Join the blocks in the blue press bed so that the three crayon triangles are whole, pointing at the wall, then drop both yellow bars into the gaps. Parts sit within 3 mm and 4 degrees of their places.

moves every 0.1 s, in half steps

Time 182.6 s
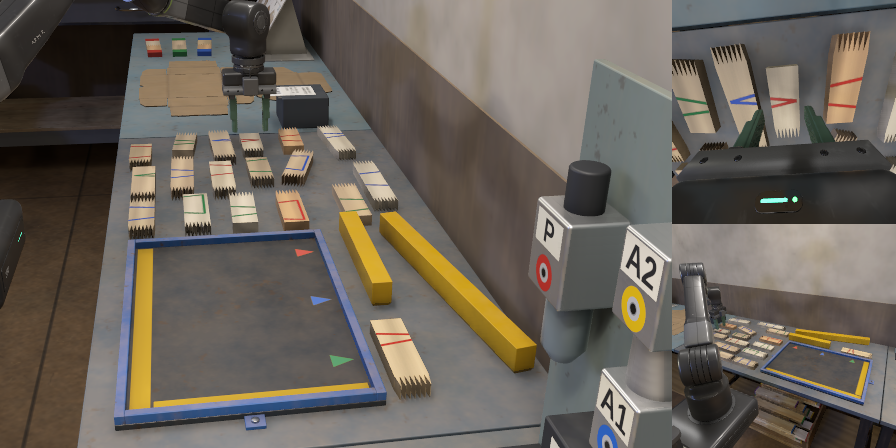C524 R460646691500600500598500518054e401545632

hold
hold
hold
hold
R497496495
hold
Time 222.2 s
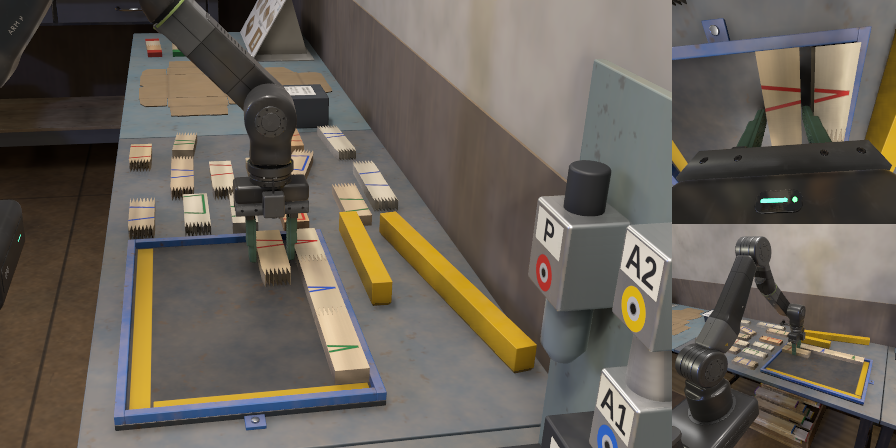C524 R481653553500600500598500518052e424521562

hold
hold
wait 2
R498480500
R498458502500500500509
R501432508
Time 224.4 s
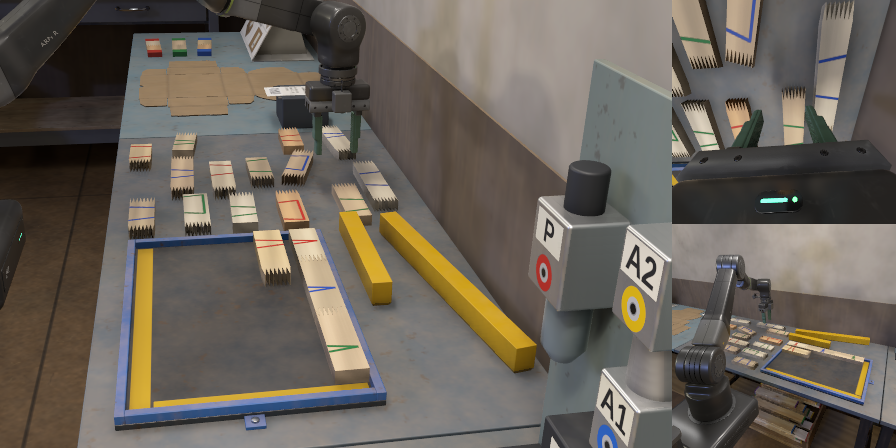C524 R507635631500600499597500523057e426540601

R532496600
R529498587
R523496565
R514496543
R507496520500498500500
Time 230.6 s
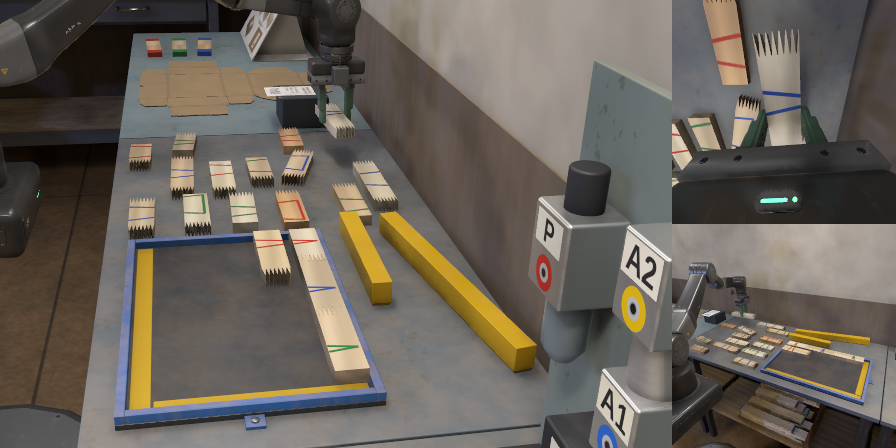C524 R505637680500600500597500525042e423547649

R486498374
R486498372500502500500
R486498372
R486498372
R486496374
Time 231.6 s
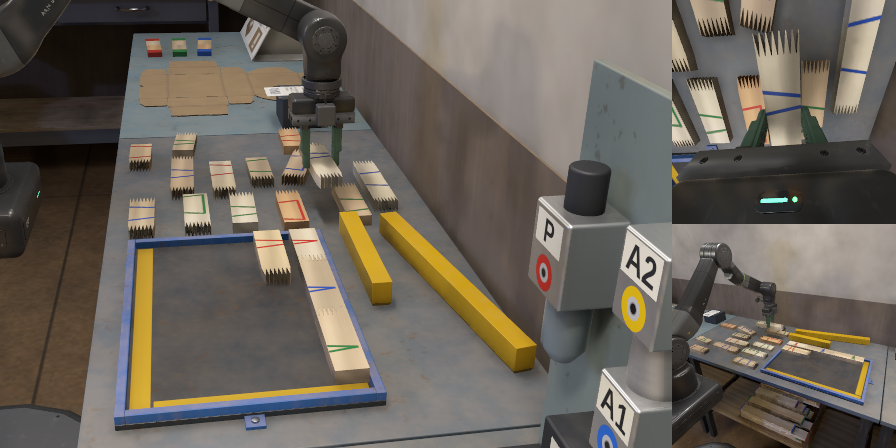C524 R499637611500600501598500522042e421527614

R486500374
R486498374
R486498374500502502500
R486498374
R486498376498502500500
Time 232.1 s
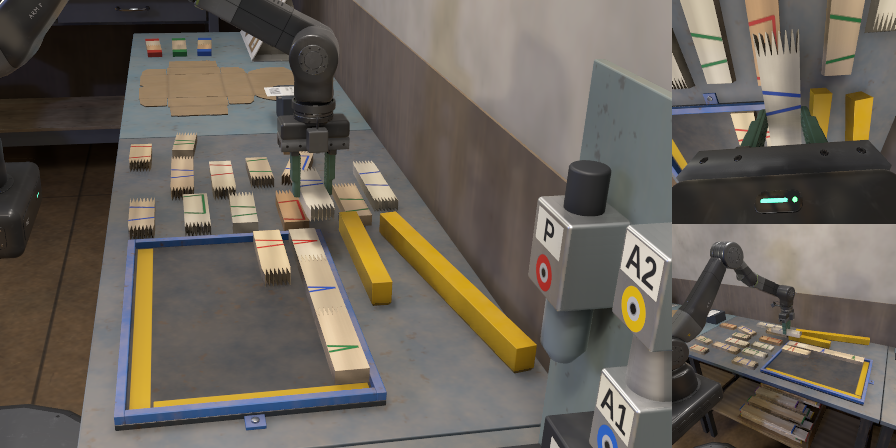C524 R495637577499600501598501521042e422526596

R486498376
R488498376
R488498374500502500500
R486498376
R486498376
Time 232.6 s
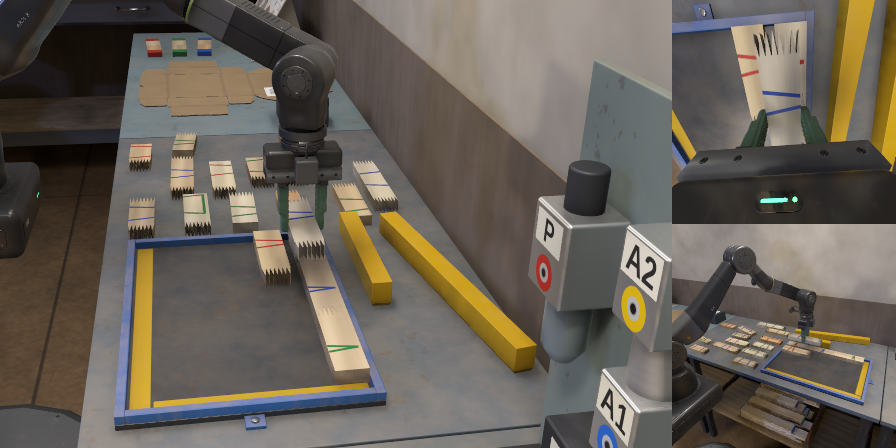C524 R492637543500600501598500520042e422530578

R486498376
R485500378498502500500
R487508388
R489520405
R492532440
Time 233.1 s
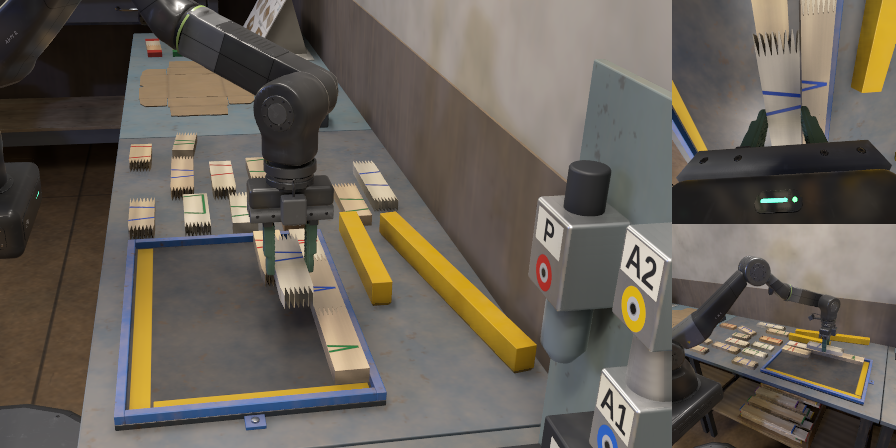C524 R490639514500600500598500519042e423539561

R495534473
R497520493
R498506500
hold
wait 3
R497496504
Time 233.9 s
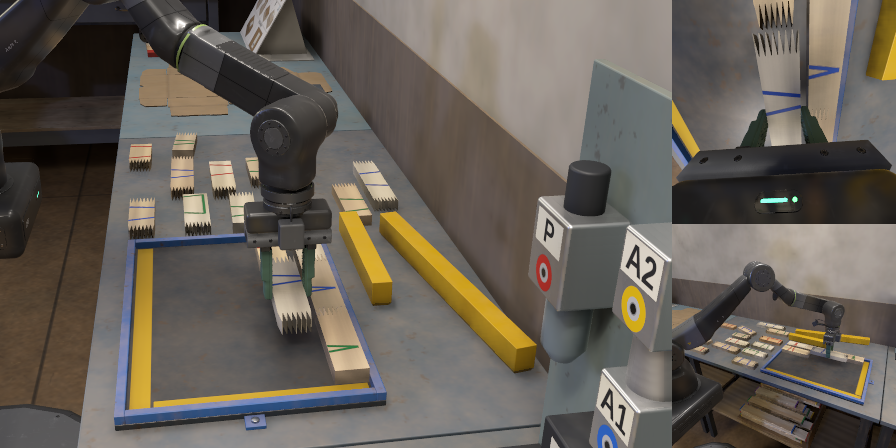C524 R489645508500600500598500519042e424543559

R497496506
hold
hold
hold
R497516504
R495534503
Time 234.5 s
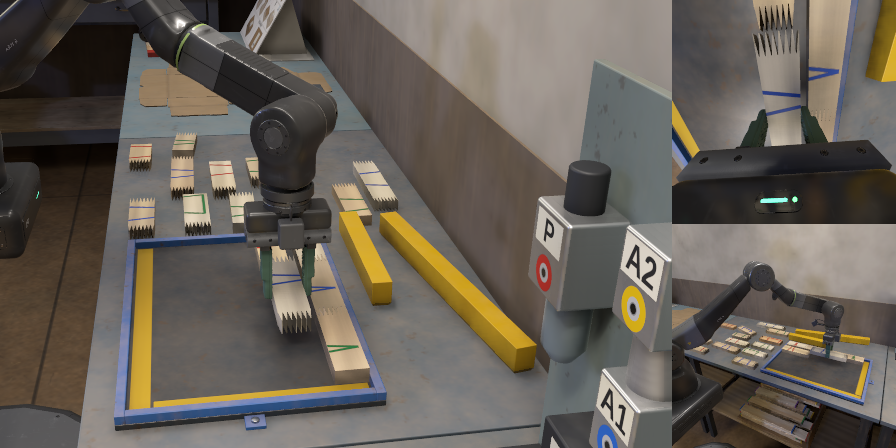C524 R489645508500600500598500519042e425543559

R497540508
R496532511
R494516521
R491504527
R493498529
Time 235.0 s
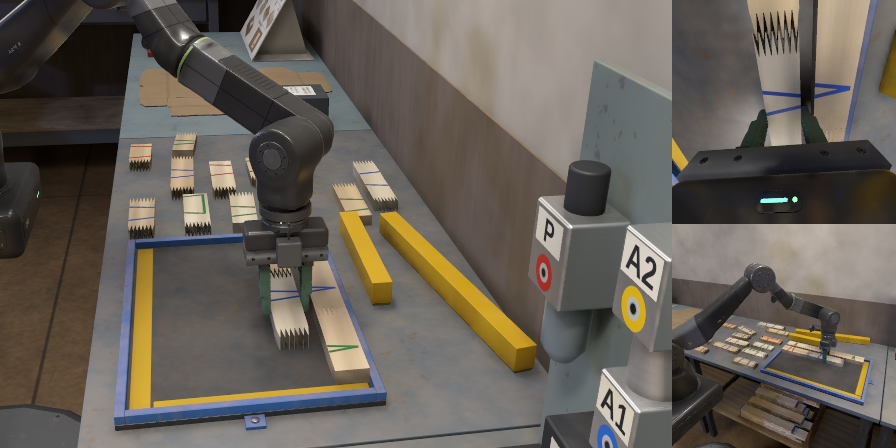C524 R488653512500600500598500519042e426544560

R493500525500502500510
R495498515500502500506
hold
hold
hold
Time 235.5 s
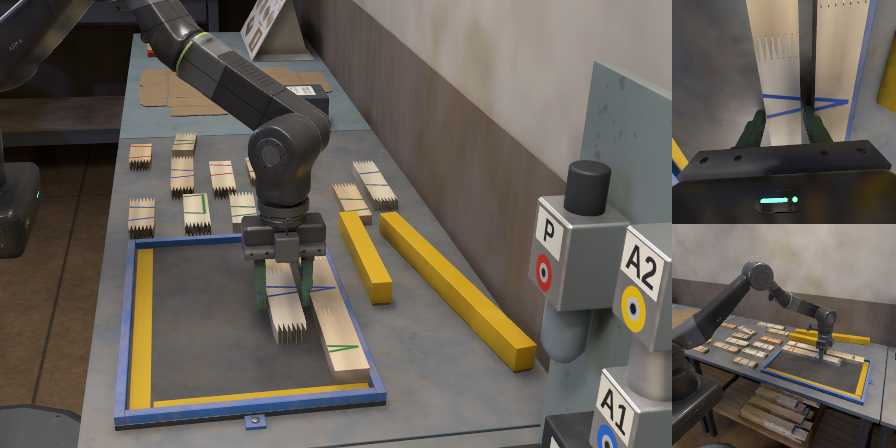C524 R487653515500600500598500518051e426542562

hold
hold
hold
R498478502
R497454504500500500509
R496428513
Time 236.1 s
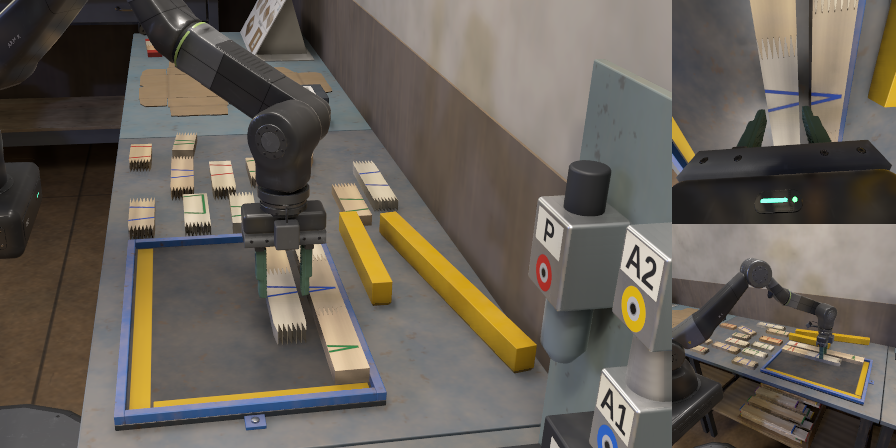C524 R487647516500600500598500518048e424540562

R488420530
R476438565
R462468599500502500500
R457488616
R455496618
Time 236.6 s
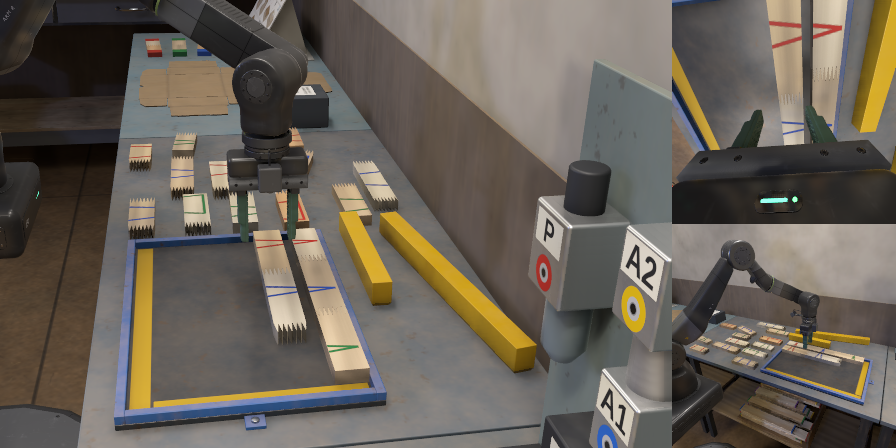C524 R481636535500600500599500517057e416524575

R457498616502502500500
R457498616
R457498618500502500500
R457498618500502500500
R457498616500502500500
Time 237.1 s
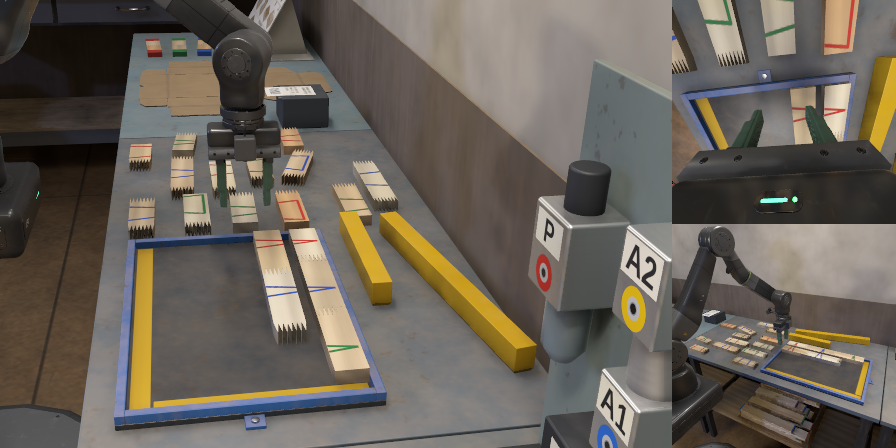C524 R468636569500600500599500515057e407513591

R457498616
R457498618502502500500
R457500616
R457500616502502500500
R455498616500502500500
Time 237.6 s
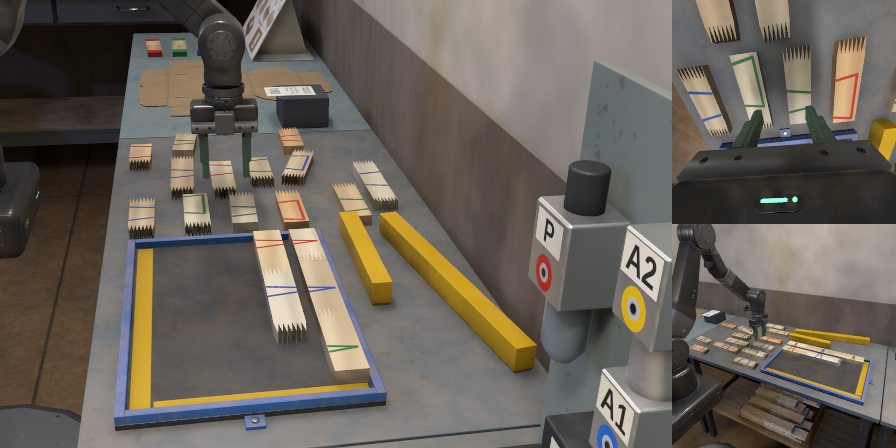C524 R457636601500600500599500513057e398507607

R455498616500502500500
R457498616502502500500
R459500617502502500500
R459498615502502500500
R457498614
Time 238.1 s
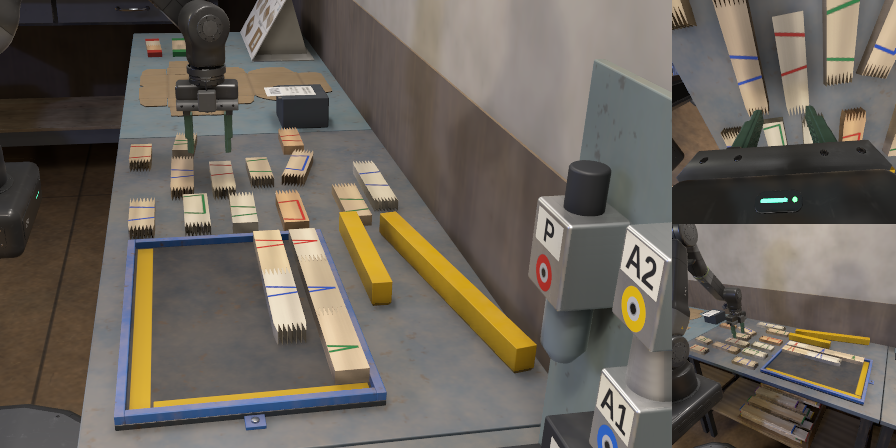C524 R446636632500600500599500511057e390504622

R457498616502502500500
R457500616
R457500616500502500500
R459498617
R459498615502502500500
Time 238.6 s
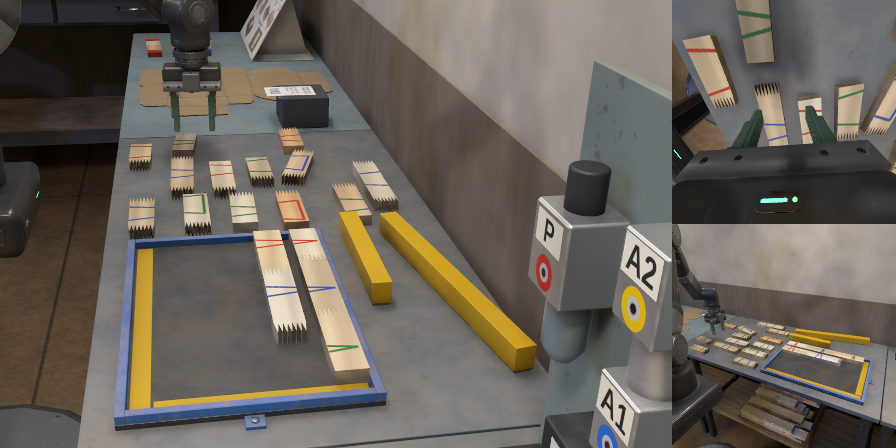C524 R434636663501600499600500510057e382505636

R459498615
R460502613502502502500
R464516601
R471532582502502500500
R481538547
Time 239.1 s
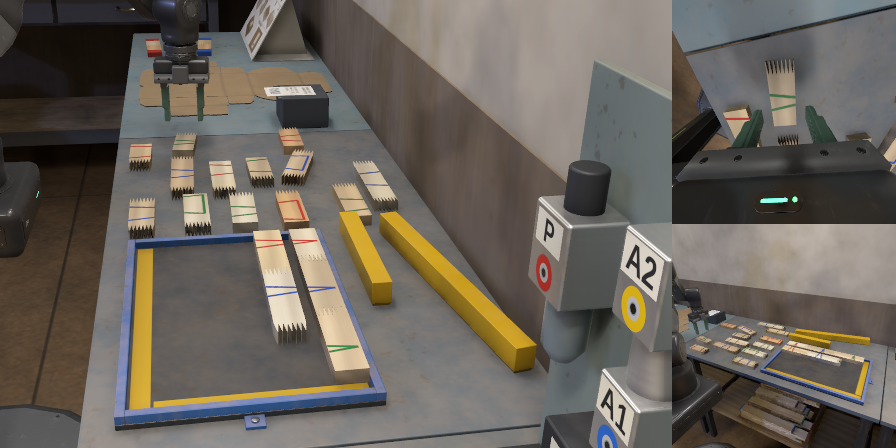C524 R425641690500600499600500508057e378511651

R493536519
R498522502
R500508498
hold
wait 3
R499498496
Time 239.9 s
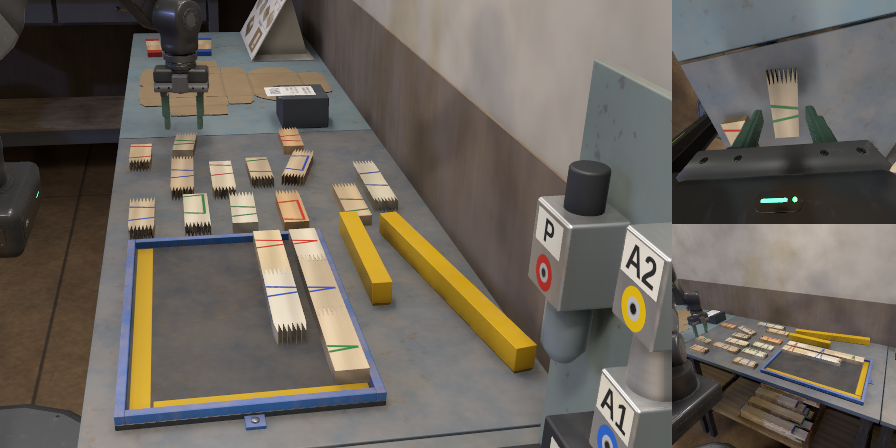C524 R424645691500600500600500508057e380514655

hold
hold
hold
R499520492
R500540488
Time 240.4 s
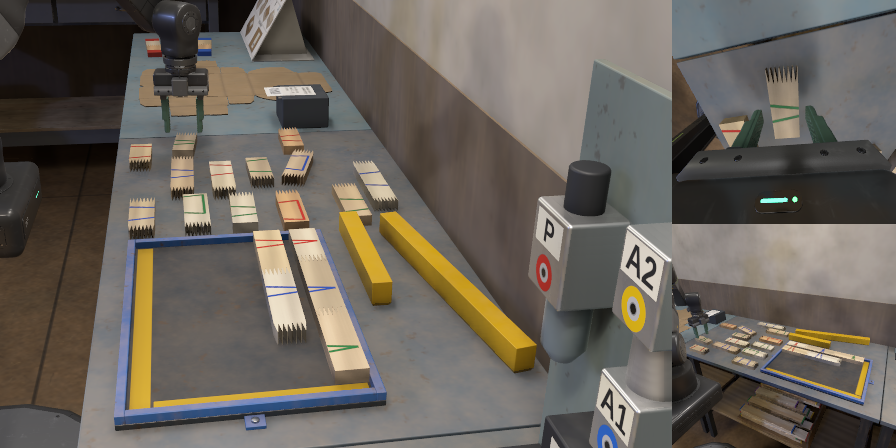C524 R424648690500600500600500508057e380514655

R501546492
R499538496500502500460
R498522498500502500460
R498508498500500500460
R498500498500498498460
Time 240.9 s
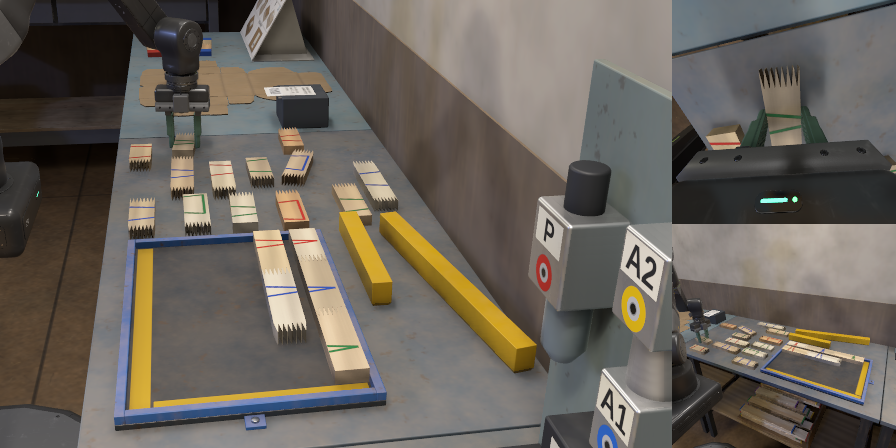C524 R425655689500600500600500507042e384519659

R498500498500500500490
R498500498500500500490
R500500498500500500490
hold
hold
hold
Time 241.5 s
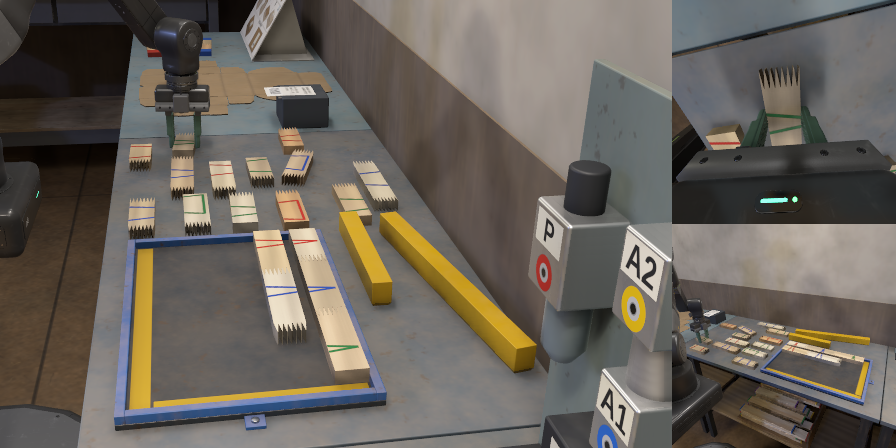C524 R425655689500600500600500507042e384519659

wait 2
R498478498
R498454498
R502424490
R507410473
R520432434
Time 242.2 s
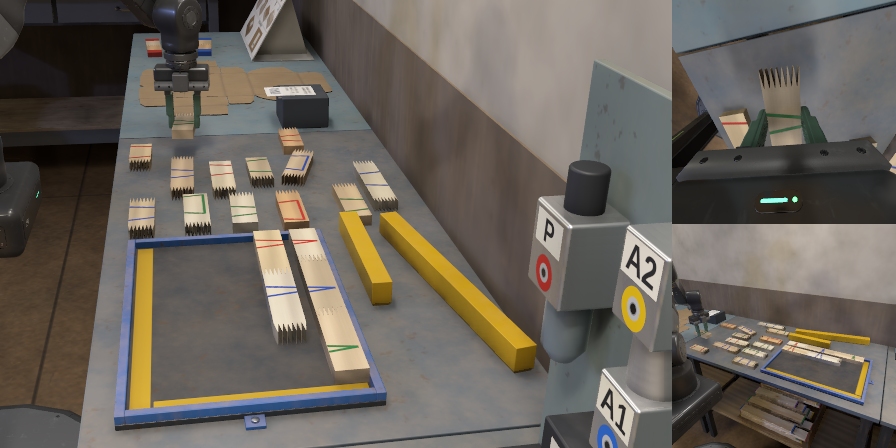C524 R425641687500600500600500508042e379511651

R532468398500498500500
R541490381
R542496378500498500500
R540500377
R540500377498498498500
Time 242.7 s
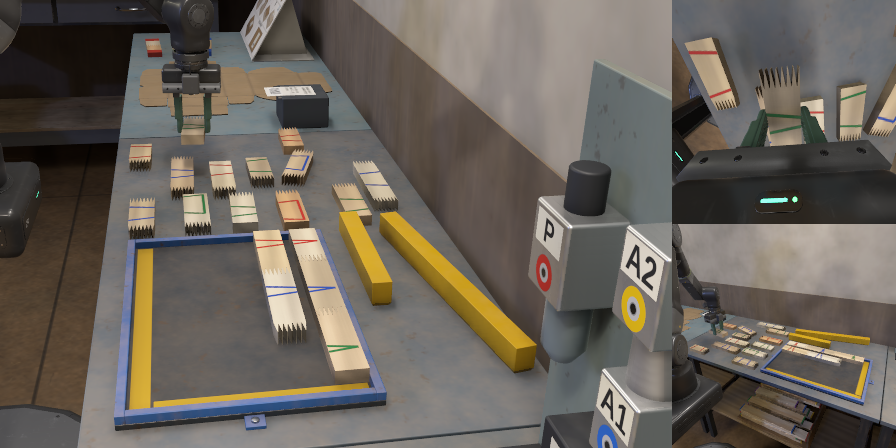C524 R436637657499600501600501509042e383505634

R540500377
R540500377498498500500
R542498378498496500500
R542498378
R542500378
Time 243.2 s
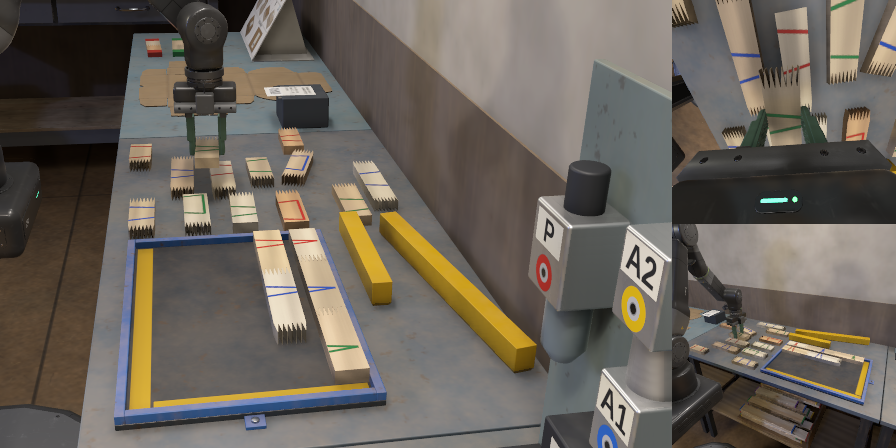C524 R447637625500600500599500511042e391505620

R542500379500498500500
R542500379
R542498378498498500500
R542500378
R542500378498498498500
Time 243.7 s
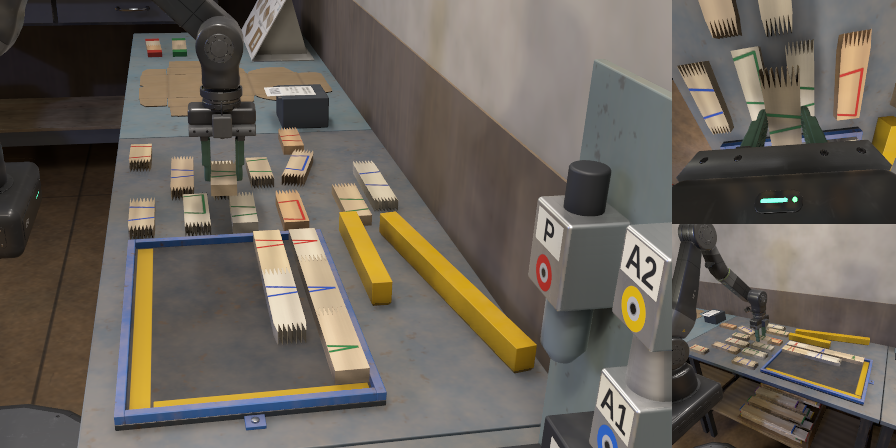C524 R457637595499600501599501513042e400508604

R542500378
R540498379498498500500
R540498379498498500500
R542498379498498500500
R540500379500498500500
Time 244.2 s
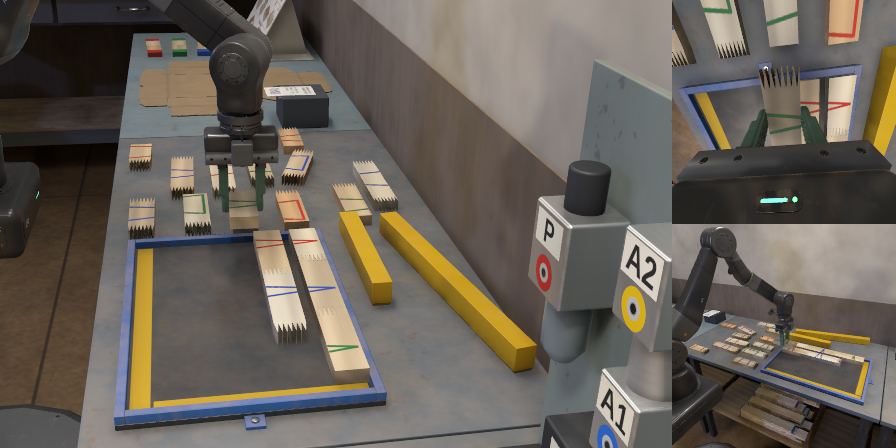C524 R470637559500600500599500515042e408515588

R540500381500498500500
R540498381498498498500
R540498381498498498500
R540498381498498500500
R539498383498498500500
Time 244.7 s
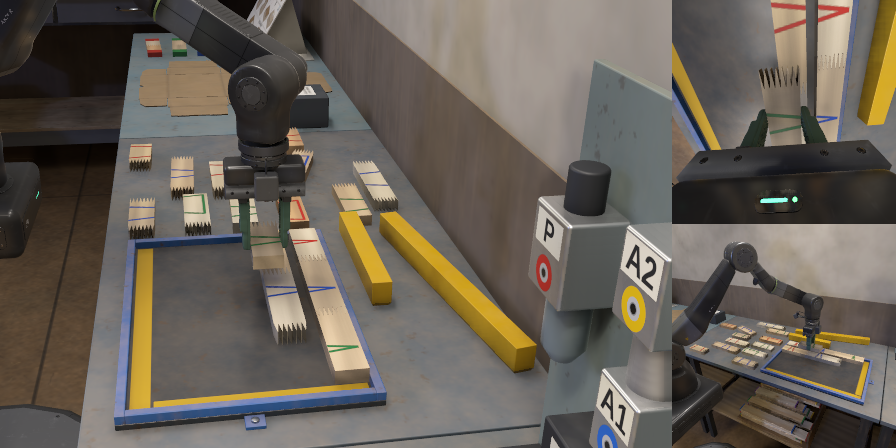C524 R480637530500600501599500516042e417527570

R538498391
R532498402500498500500
R524498425
R517498450
R506496477
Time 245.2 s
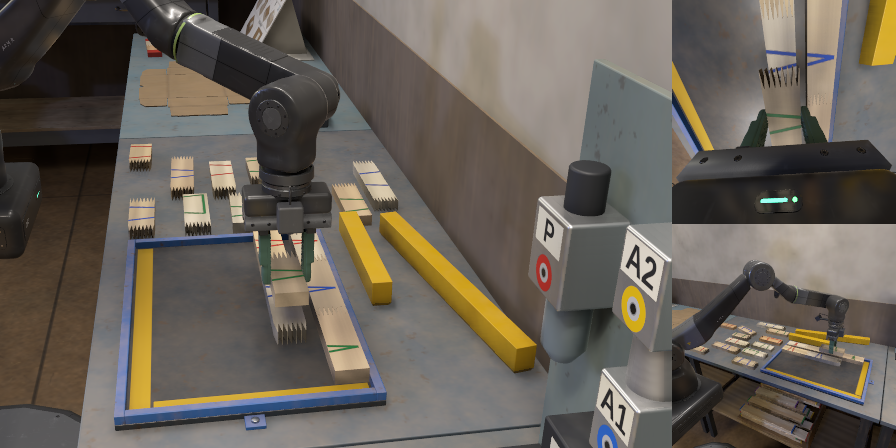C524 R489637503499600501598500518042e423542557

hold
hold
hold
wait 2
R499498504
R499498506
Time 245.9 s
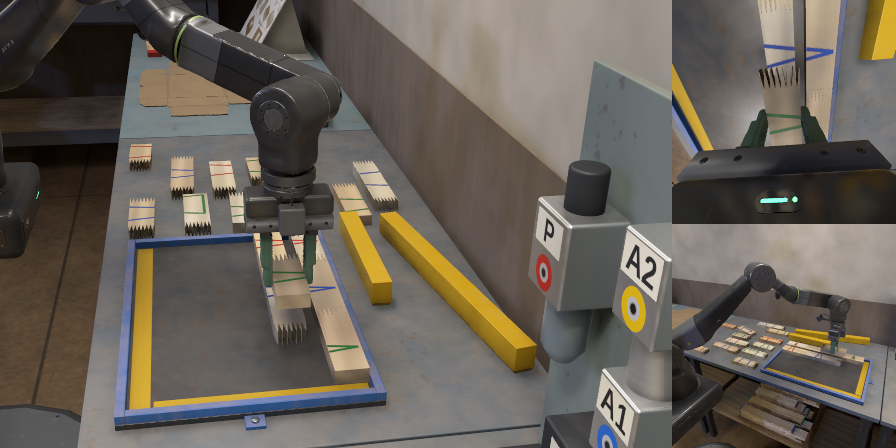C524 R490637503500600500598500518042e423542557

hold
hold
hold
B500496500
B500485500
B500469500
